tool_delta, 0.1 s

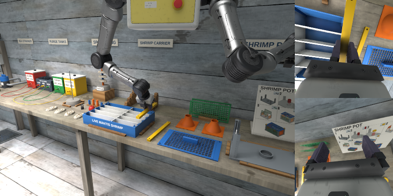R 685 124 893, 37 61 70, 88 1 -47, 94. L 6 403 1023, 23 85 47, 90 0 -43, 21. Base. Camera 532, 0 32 95, 100 0 0

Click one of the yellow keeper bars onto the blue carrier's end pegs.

R500500500 L473493494499500503479
